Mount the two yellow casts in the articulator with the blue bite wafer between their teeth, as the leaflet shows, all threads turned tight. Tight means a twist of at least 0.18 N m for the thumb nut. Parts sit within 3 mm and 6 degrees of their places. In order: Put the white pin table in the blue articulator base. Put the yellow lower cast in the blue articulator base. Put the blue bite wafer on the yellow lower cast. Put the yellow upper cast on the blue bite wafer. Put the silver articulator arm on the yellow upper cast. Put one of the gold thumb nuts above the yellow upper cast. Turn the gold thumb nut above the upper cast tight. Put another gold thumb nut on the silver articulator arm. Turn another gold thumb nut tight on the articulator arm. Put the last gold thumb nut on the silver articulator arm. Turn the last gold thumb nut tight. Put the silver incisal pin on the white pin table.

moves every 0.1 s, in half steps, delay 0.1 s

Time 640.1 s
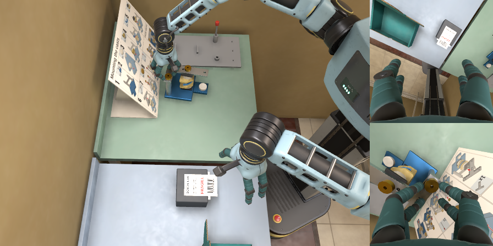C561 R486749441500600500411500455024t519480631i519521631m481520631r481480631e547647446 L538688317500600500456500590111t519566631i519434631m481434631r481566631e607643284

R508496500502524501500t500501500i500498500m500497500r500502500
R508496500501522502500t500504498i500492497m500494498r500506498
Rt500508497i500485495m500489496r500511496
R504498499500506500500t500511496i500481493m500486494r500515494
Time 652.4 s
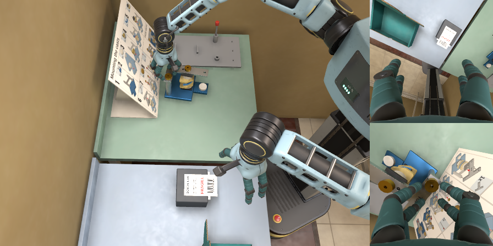C561 R486748441500600500412500453032t519475631i519524631m481522630r481478631e547647447 L539688317500600500456500590111t519566631i519434631m481434631r481566631e607643284

Rm500502501
hold
Rr500499500
Rt500505500i500494500m500495500r500504500
R504498499499502502500
R504500499501506502500t500505500i500494500m500495500
R506500500502516501500t500505500i500499499m500495500r500504500
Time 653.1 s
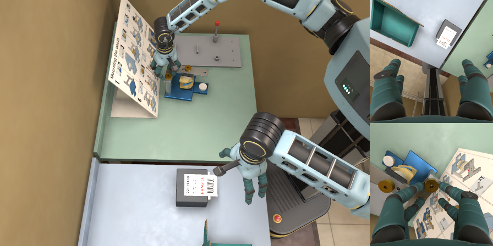C561 R485748441500600500411500453024t519480631i519520632m481520631r481480631e547646447 L538688317500600500456500590111t519566631i519434631m481434631r481566631e607643284

R508498500500524500500t499500500i500499499m500495500r500504500
R508498500500522500500
R506498502500514500500t500503499i500494499m500497499
Rt500508497i500488496m500492496r500507497
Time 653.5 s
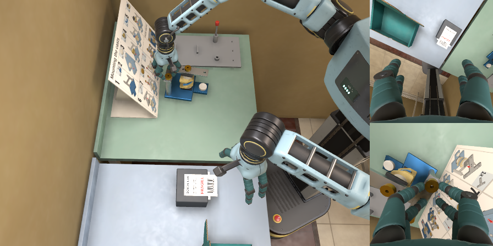C561 R486748441500600500407500464024t518480631i519521631m481515631r481484631e547646446 L539688317500600500456500590111t519566631i519434631m481434631r481566631e607643284

Rt501512496i500482494m500487494r500513495
Ri500482494m500487495r500513495
Rt500511496
hold
